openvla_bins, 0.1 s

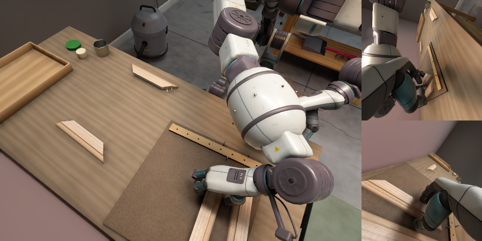R 96 204 592, -8 54 84, -92 -37 16, 59, tips 22 19 153, 30 98 154, 6 100 154. L 295 62 602, -26 94 20, 96 27 0, 3, tips 24 -41 134, 27 -76 136, 9 -54 92. Base. Camera 640, 3 -56 -83

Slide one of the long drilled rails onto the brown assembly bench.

128 129 129 128 128 128 131 129 128 128 128 128 128 129 127 128 128 128 128 128 128 128 7 128 128 128 128 128 128 128 128 128 128 128 128
